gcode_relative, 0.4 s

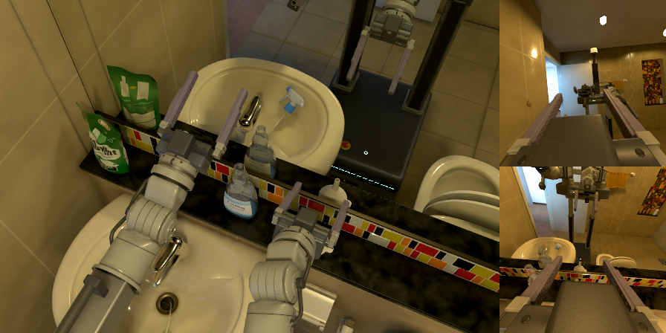R 797 -32 1327, 90 0 -44, 0 -100 0, 80. L 821 179 1501, 96 0 29, 0 -100 0, 80. Camera 357 -97 2114, 48 23 -85, 42 -91 0

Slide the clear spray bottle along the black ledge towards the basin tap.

T1 G91 G1 X-0.3 Y0.1 Z-40.5
T2 G91 G1 X0.8 Y0.1 Z-42.6
